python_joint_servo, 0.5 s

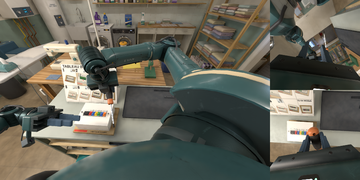R joints 88 47 -83 126 -107 105 108, 410 -201 301, 28 -23 -93, -54 -84 5, 33. L joints 80 24 -101 75 -10 82 -64, 372 -19 300, -73 -68 -11, 56 -49 -67, 40. Torso joints 494. Base. Head -45 44. Camera 87 -58 626, 51 -51 -70, -71 -71 0
right.servo_j([1.538, 0.820, -1.444, 2.199, -1.864, 1.840, 1.884])
right.gripper.move(0.033)
left.servo_j([1.390, 0.423, -1.768, 1.316, -0.169, 1.439, -1.120])
left.gripper.move(0.040)
torso.move(0.494)
base.move(0.000, 0.000, 0.000)
head.move(-0.787, 0.772)

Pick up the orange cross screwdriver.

right.servo_j([1.697, 0.736, -1.597, 2.171, -1.793, 1.836, 2.221])
right.gripper.move(0.000)
left.servo_j([1.214, 0.265, -1.779, 1.151, 0.001, 1.322, -0.946])
